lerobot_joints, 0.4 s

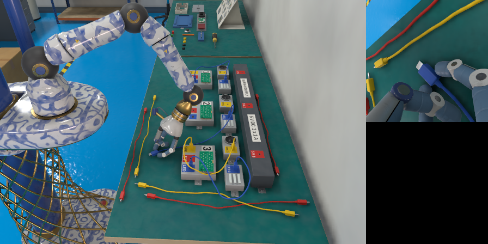R joints -24 65 -27 90 8 64 -33, 420 -40 18, -54 -32 -77, 67 39 -63, 31, tips 0 28 103, 19 9 146, -19 9 146. Torso joints 590. Base. Camera 581 -858 780, -6 79 -61, 100 6 -2
{"j1.pos": -23.7, "j2.pos": 65.2, "j3.pos": -26.7, "j4.pos": 90.5, "j5.pos": 8.2, "j6.pos": 64.1, "j7.pos": -32.5, "grip.pos": 22, "thumb_x.pos": 0.0, "thumb_y.pos": 28.2, "thumb_z.pos": 102.5, "index_x.pos": 19.4, "index_y.pos": 8.8, "index_z.pos": 145.8, "middle_x.pos": -19.3, "middle_y.pos": 9.1, "middle_z.pos": 145.8, "t1.pos": 590.1, "forward.pos": 0.0, "left.pos": 0.0, "turn_left.pos": 0.0}

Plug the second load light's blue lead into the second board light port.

{"j1.pos": -23.7, "j2.pos": 65.6, "j3.pos": -26.6, "j4.pos": 90.4, "j5.pos": 8.2, "j6.pos": 63.9, "j7.pos": -32.5, "grip.pos": 14, "thumb_x.pos": 0.0, "thumb_y.pos": 28.2, "thumb_z.pos": 102.8, "index_x.pos": 5.8, "index_y.pos": 7.5, "index_z.pos": 144.7, "middle_x.pos": -6.3, "middle_y.pos": 7.3, "middle_z.pos": 145.3, "t1.pos": 589.7, "forward.pos": 0.0, "left.pos": 0.2, "turn_left.pos": 0.0}
